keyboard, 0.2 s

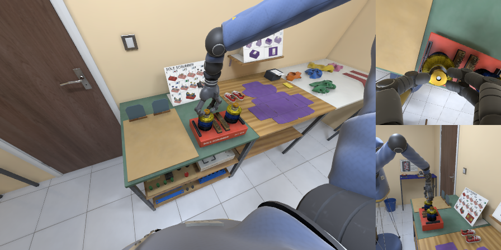R 106 494 556, 0 100 0, 80 0 60, 32, tips 0 -28 159, 15 27 161, -15 26 160. Head -12 47. Camera 1450, 0 73 68, 100 0 0

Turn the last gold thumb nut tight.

> q19
